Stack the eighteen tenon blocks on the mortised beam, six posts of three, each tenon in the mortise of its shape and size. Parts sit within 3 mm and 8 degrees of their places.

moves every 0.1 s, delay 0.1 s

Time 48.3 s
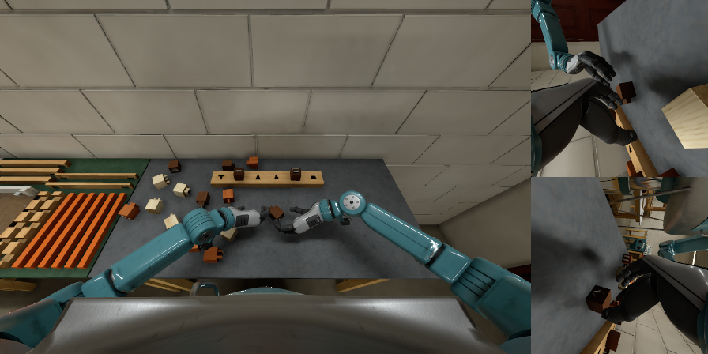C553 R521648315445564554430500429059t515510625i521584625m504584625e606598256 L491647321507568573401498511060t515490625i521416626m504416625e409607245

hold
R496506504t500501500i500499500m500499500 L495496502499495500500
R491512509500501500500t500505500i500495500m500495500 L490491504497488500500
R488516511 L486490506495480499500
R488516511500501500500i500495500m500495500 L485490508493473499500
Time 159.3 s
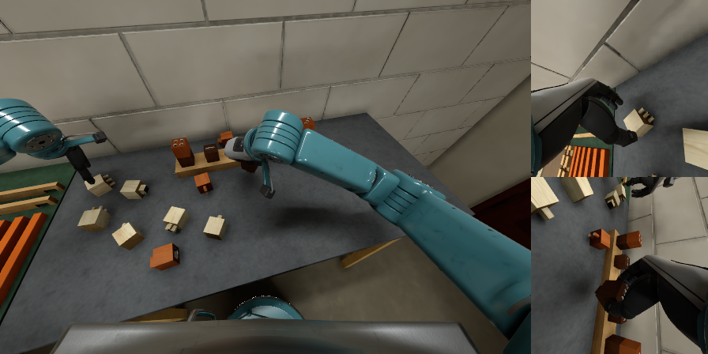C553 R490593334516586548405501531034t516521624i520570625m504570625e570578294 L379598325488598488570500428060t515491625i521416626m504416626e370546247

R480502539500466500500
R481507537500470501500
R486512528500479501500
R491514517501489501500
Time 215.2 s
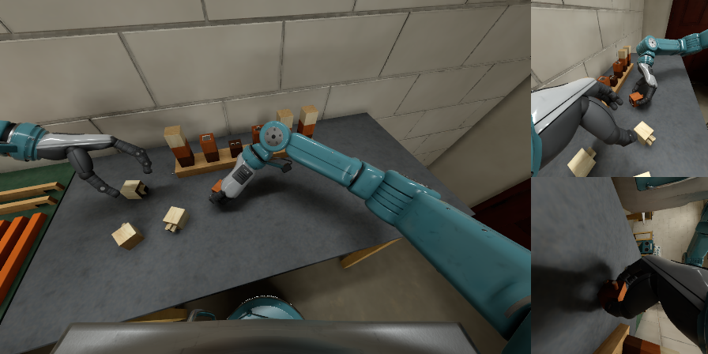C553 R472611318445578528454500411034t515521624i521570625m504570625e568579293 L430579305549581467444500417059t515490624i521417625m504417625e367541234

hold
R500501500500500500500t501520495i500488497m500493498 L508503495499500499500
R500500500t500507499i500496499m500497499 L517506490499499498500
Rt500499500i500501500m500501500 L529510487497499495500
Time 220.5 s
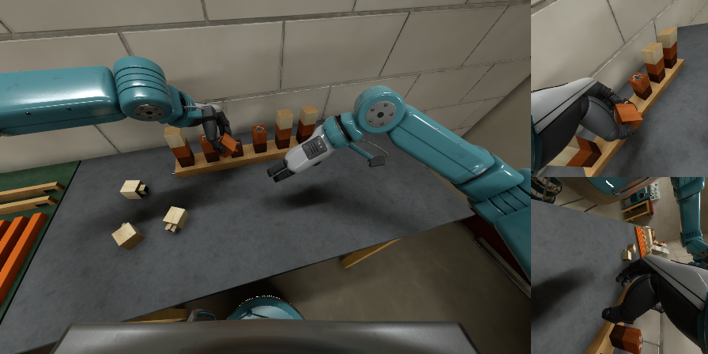C553 R517590320476589540414499449059t515510624i521584625m504584625e607567284 L475582340518598499493500400034t515478624i521429626m504429626e394534284

L511496522499484532500
L511499523497485532500
L511504523496486530500
L510509522495487526500
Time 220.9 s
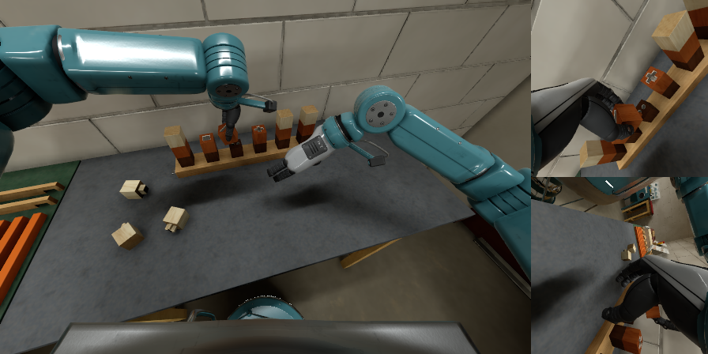C553 R517590320476588540414500449059t515510624i521584625m504584625e607567284 L478581351469595494518500402034t515478624i521429626m504429626e430525300

L508514517496491519500
L506516512497495511500e537512502
L503515506498498505500e519508500
L501510502
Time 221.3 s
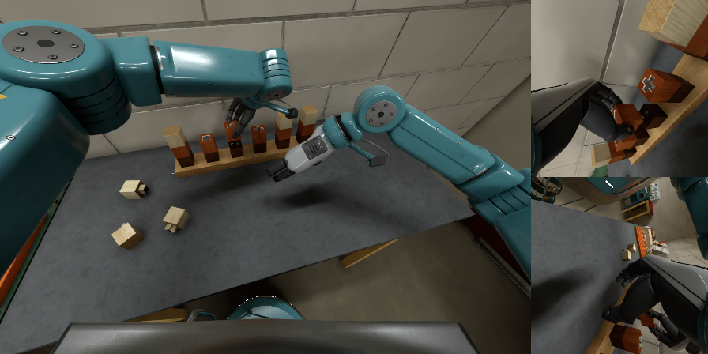C553 R517590320476588540414499449059t515510624i521584625m504584625e607567284 L479586356452587486527500404034t515478624i521429626m504429626e448529302

L500506500500500500500
hold
hold
hold
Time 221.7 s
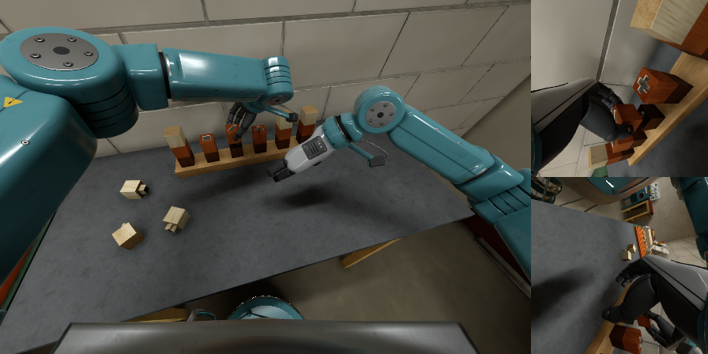C553 R517590321476588540414499449059t515510624i521584625m504584625e607567284 L479588356452587486527500404034t515478624i521429626m504429626e448529302

hold
L500502500
L500505500500501500500
L500506500
L500505500
L500505500
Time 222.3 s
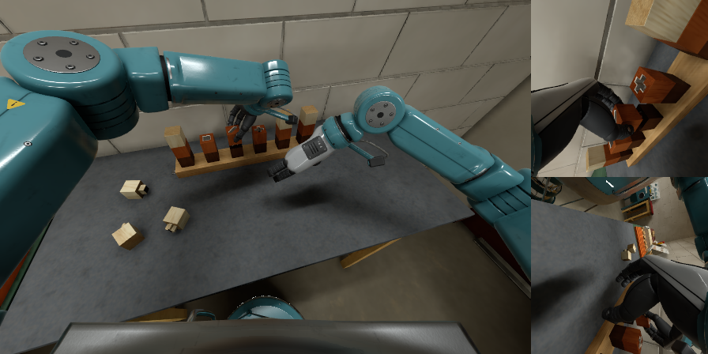C553 R517590320476588540414499449059t515510624i521584625m504584625e607567284 L479589356452587487527500404034t515478624i521429626m504429626e448530302

L500507500
L500508500
L500508500
hold
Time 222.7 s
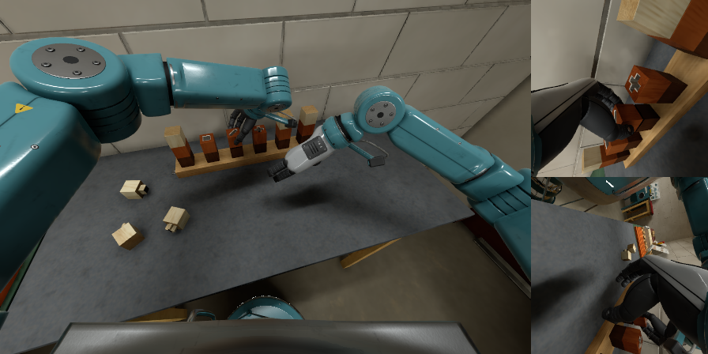C553 R517590321476588540414499449059t515510624i521584625m504584625e607567284 L479592356452587487527500404034t515478624i521429626m504429626e448532302

L500502499
Lt504474492i499517495m501510496
hold
Lt503480495i500513496m500507497
Lt501493499i500504499m500502500
Lt500501500i500499500m500499500
Lt500501500i500499500
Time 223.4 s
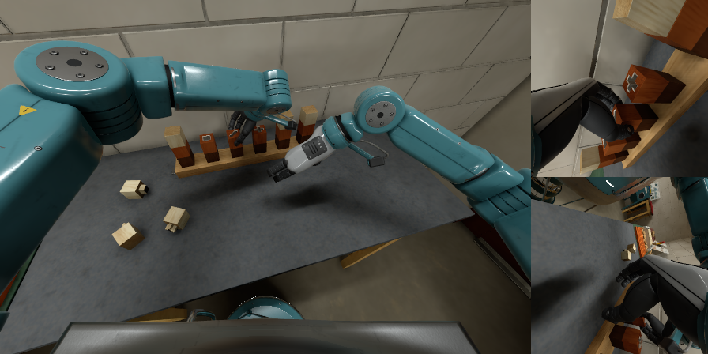C553 R517590321476588540414499449059t515510624i521584625m504584625e607567284 L479593356452587487527500404035t515479624i521429625m504428625e448533302

L500501499t500502500i500498500m500498500
Lt500502500i500498500m500498500
L501498500t500505500i500495500m500494500
L504490501t500506500i500493500m500493500
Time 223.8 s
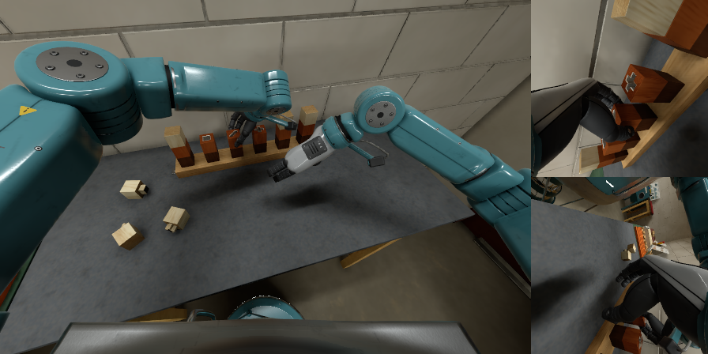C553 R517590320476588540414499449059t515510624i521584625m504584625e607567284 L479593356452587487527500404041t515481624i521426625m504426625e448532302

L506481502501500500500i500495500m500495500
L500469499501501498500t500502500
L489461494501501496500e476473496
L471459487502502491500
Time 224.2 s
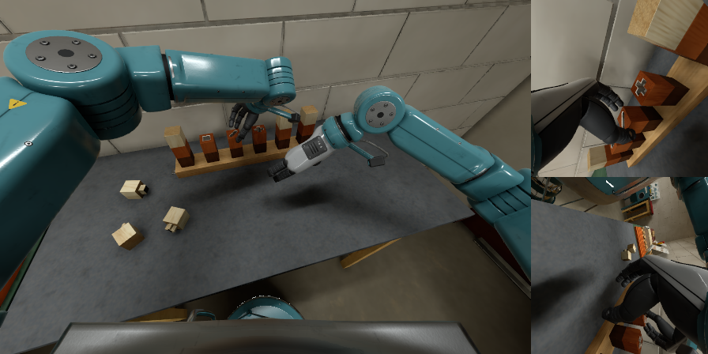C553 R517590320476588540414499449059t515510624i521584625m504584625e607567284 L481586356453587488526501403051t515486624i521420625m504420625e447529302

L457463482503502486500t500502500i500498500m500498500
L447471478504503481500t500504500i500496500m500496500
L442481476504504477500i500496500e405498465
L439490475504505475500e405510451
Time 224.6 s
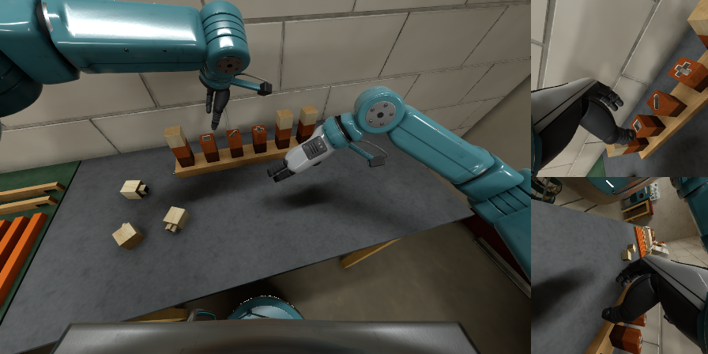C553 R517590321476588540414499449059t515510624i521584625m504584625e607567284 L462570348474596495521501402056t515489624i521418625m504418625e409519292

L438497475504504474500e412521439
L438504475503504474500e423530428
L439510475503505474500
L440515475503505475500
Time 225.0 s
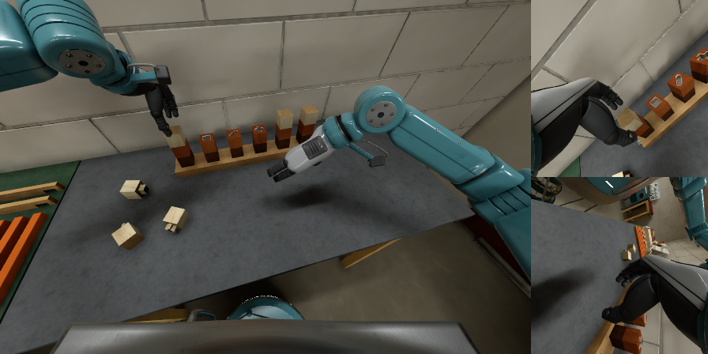C553 R517590320476588540414499449059t515510624i521584625m504584625e607567284 L441569339506600501516500401059t515490624i521416625m504416625e383527271

L441521476502504476500
L443526478501504477500
L446531479501504478500
L450536480502503480500
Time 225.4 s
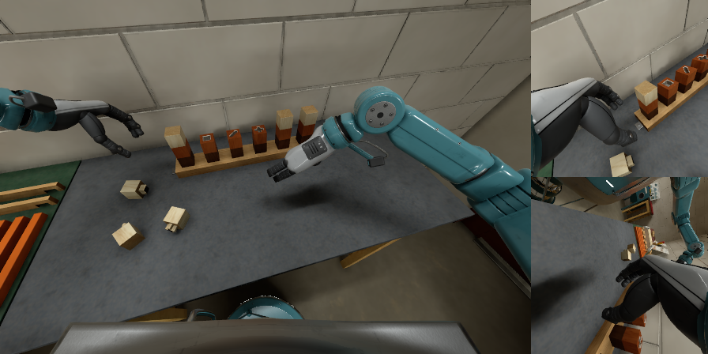C553 R517590321476588540414499449059t515510624i521584625m504584625e607567284 L418577329541591503509500400059t515490624i521416625m504416625e368539238

L456541482502502483500
L466541486501502489500
L477537490500502494500
L487528493500501497500
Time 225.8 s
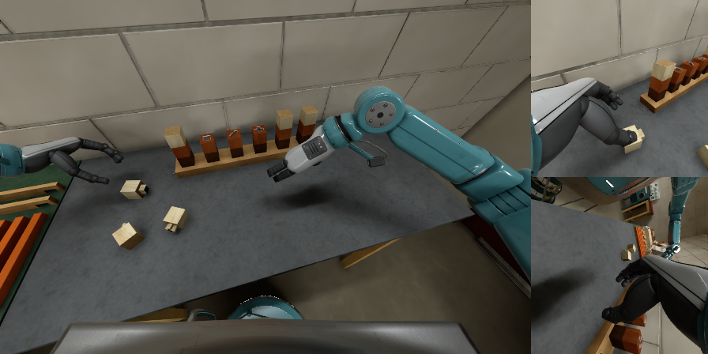C553 R517590321476588540414499449059t515510624i521584625m504584625e607567284 L400593322562579504505500400059t515490624i521416625m504416625e367542225

L494518496
L498509498
hold
hold
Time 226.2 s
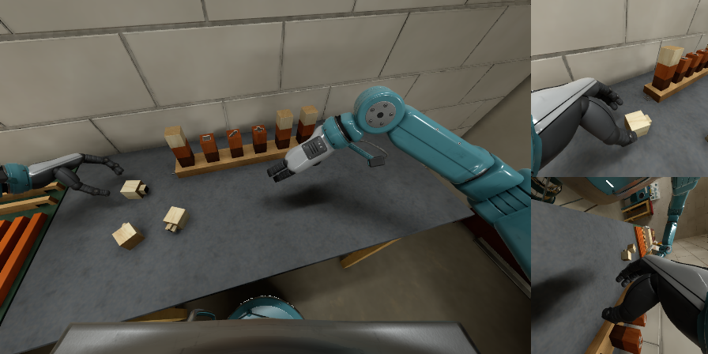C553 R517590321476588540414499449059t515510624i521584625m504584625e607567284 L397601319564577503504500400059t515490624i521416625m504416625e367543226

hold
hold
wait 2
L501499500
hold
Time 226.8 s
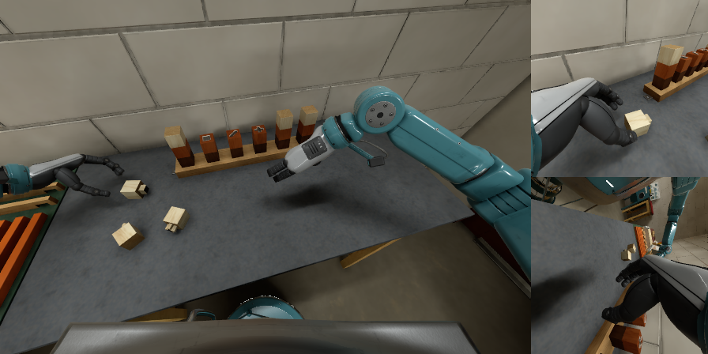C553 R517590321476588540414499449059t515510624i521584625m504584625e607567284 L397601319564577503504500400059t515490624i521416625m504416625e367543226

hold
L500500500500500499500
hold
R502500500500501499500 L501501500t500496500i500503500m500503500
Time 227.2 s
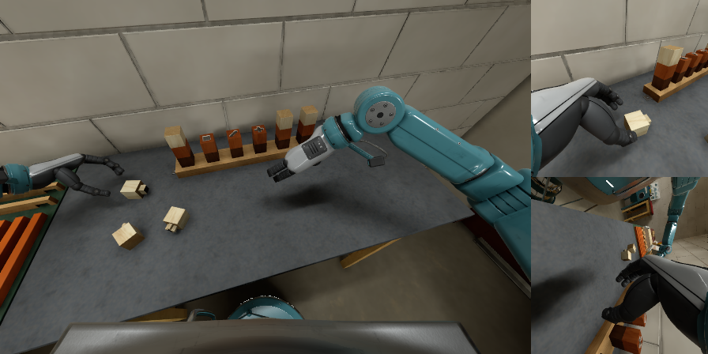C553 R517590321476588540414499449059t515510624i521584625m504584625e607567284 L397601319564576503504500400059t515490624i521416625m504416625e367543226

R509500499499504499500 L505507501t500494500i500505500m500505500
R518499497497509498500 L510513501m500505500
R527498495494518498500 L513517501t500495500i500505500m500505500
R534497495491525497500 L513519500t500496500i500505500m500505500
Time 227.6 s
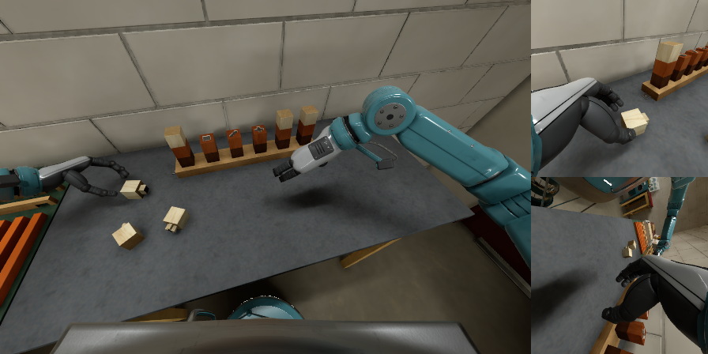C553 R524590319484591539408500462059t515510624i521584625m504584625e612566280 L400606320564576503504500400048t515484624i521421625m504421625e367543228

R537497495489530497500 L511517500t500496500i500505500m500505500
R537497495488532498500 L508513500t500496500i500505500m500505500
R537498495487533500500 L505507500t500496500i500505500m500505500
R538498495487534501500 Lt500496500i500505500m500505500
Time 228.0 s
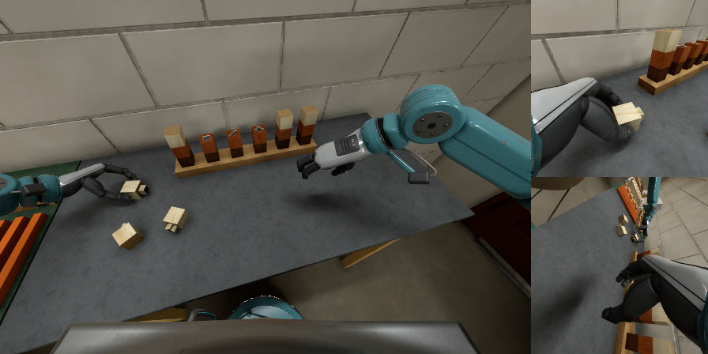C553 R539589317500596528400500501059t515510624i521584625m504584625e621562273 L404611320565576503504500400039t515481624i521427625m504427625e367544230

R538498496488534503500 Lt501500500i500501500m500501500
R539498496489533504500 Lt501490498i500506499m500502499
R539498495490530505500 L500496500t501480495i500512497m500505498
R537497495491527505500 L500492500t502473492i500516495m500508497
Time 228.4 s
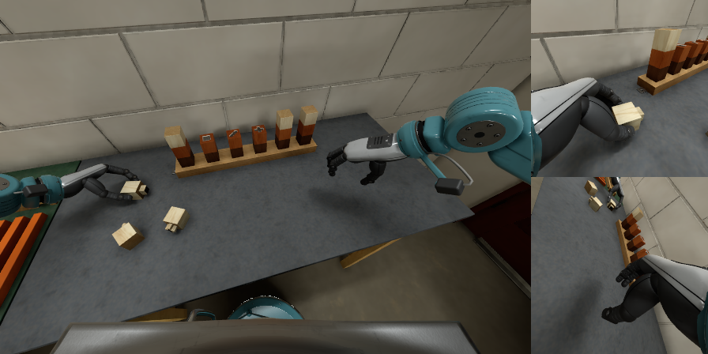C553 R555588315505599510412499548059t515510624i521584625m504584625e630556260 L404611320565576503504500400037t515480624i521428626m504428625e367544230

R530498496494520504500 L500486501t502475493
R523499497496512503500 L500483500t502474493i499518495m500510497
R512500498 L499483500t502475493
L499487500i499517496
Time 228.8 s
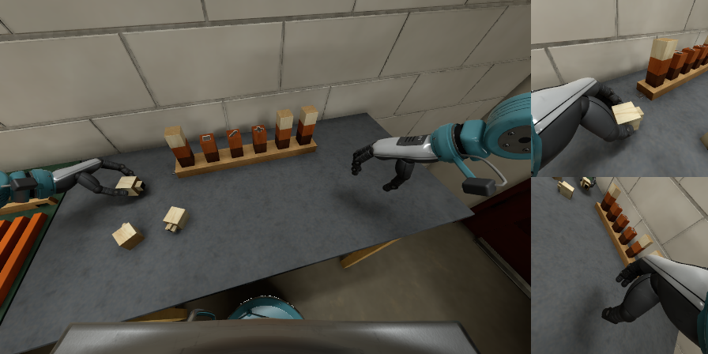C553 R567588313500600501427500569059t515510624i521584625m504584625e636548247 L404604320564576503504500400035t515478624i521429625m504429625e367543228

R500500500500500500500 L500492501e501502497
Le501502498
hold
hold
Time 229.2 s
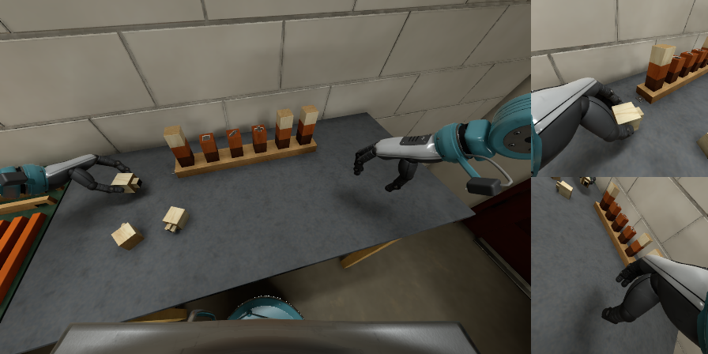C553 R567587313500600501427499569059t515510624i521584625m504584625e636548246 L404602320564576503504500400035t515478624i521429625m504429625e367543226

L506491498500502501500
L514480497500504504500
L526467495500509511500
L535459496501514517500
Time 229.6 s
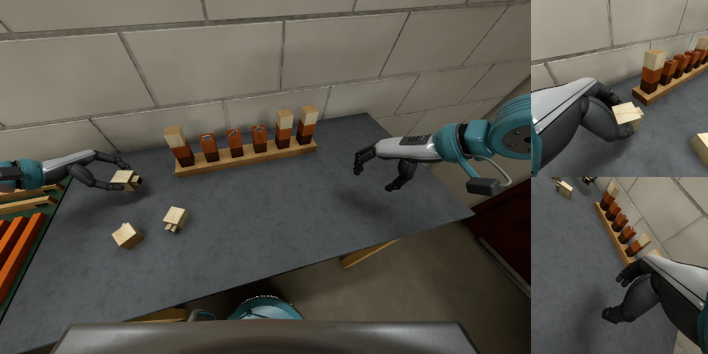C553 R567587313500600501427500569059t515510624i521584625m504584625e636548247 L410594318559581499497500400035t515478624i521429625m504429625e367542225

L539457502503518523500
L540458507505520527500
L539462512507521529500
Re500500500 L537466515509522528500e510482551
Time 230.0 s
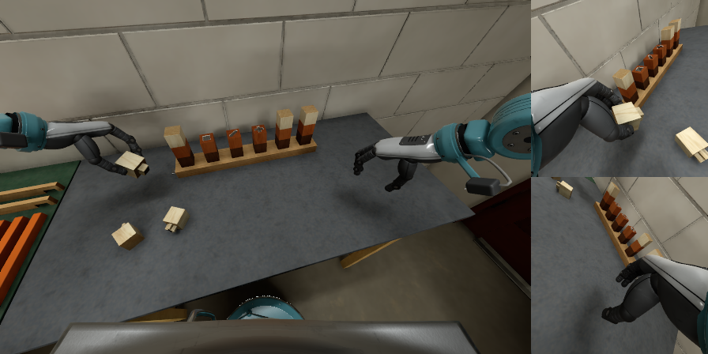C553 R567587313500600501427500569059t515510624i521584625m504584625e636548247 L425578321523597493470501405034t515478624i521429625m504429625e368539239

L535470517512523527500
L533473518514524525500
L532478518515524523500
L531482519517524522500
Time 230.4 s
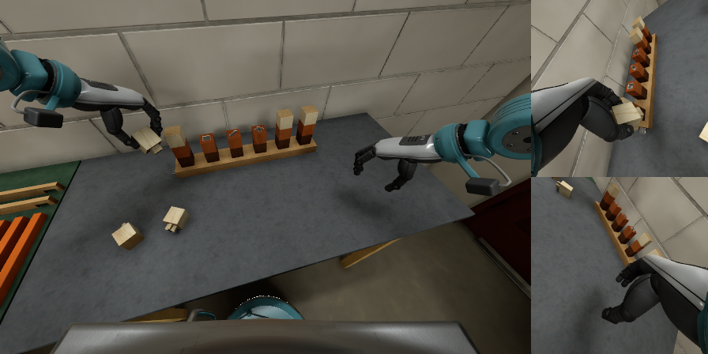C553 R567588313500600501427500569059t515510624i521584625m504584625e636548247 L436567328489599508443500418034t515478624i521429625m504429625e373532255

L530487520520524520500
L529493521521525518500
L528501521522525515500e510498515
L527510521522525513500
